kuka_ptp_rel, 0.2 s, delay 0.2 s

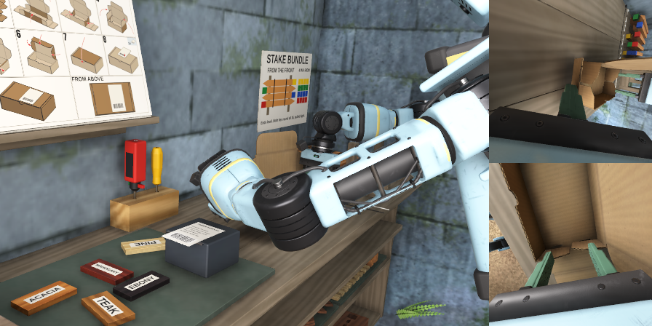R joints 89 36 -79 87 79 -80 -36, 537 -173 72, 1 17 -99, 100 -9 0, 62. L joints 70 40 -57 84 94 -56 19, 567 147 74, 19 -71 -68, -17 -71 69, 0. Torso joints 456. Base. Camera -93 1075 466, 56 -79 -23, -81 -59 6

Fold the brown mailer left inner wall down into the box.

R: GRIP(60.2)
